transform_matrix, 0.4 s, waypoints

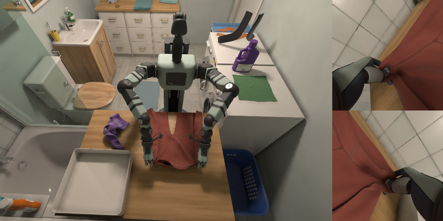R 674 -145 868, 14 0 -99, 98 11 14, 0, tips 19 57 95, 18 70 108, 4 31 101, -11 56 102. L 676 148 875, 14 -1 -99, -99 9 -14, 0, tips 20 -58 94, 16 -69 108, 5 -29 99, -10 -56 103. Base. Camera 974 -40 1821, -58 -2 -81, -4 100 0
right matrix: -0.107 0.984 0.144 0.674 0.994 0.108 0.001 -0.145 -0.015 0.143 -0.990 0.868; gripper: 0.000; thumb: 0.019 0.057 0.095; index: 0.018 0.070 0.108; middle: 0.004 0.031 0.101; ring: -0.011 0.056 0.102
left matrix: -0.093 -0.985 0.144 0.676 -0.996 0.092 -0.013 0.148 0.000 -0.145 -0.989 0.875; gripper: 0.000; thumb: 0.020 -0.058 0.094; index: 0.016 -0.069 0.108; middle: 0.005 -0.029 0.099; ring: -0.010 -0.056 0.103
base: 0.000 0.000 0.000

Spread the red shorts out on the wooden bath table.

right matrix: -0.106 0.984 0.145 0.675 0.994 0.107 0.001 -0.146 -0.014 0.144 -0.989 0.869; thumb: 0.018 0.071 0.082; index: 0.017 0.055 0.107; middle: 0.005 0.025 0.097
left matrix: -0.092 -0.985 0.144 0.676 -0.996 0.091 -0.014 0.148 0.000 -0.145 -0.989 0.876; thumb: 0.018 -0.072 0.082; index: 0.016 -0.055 0.107; middle: 0.005 -0.026 0.098
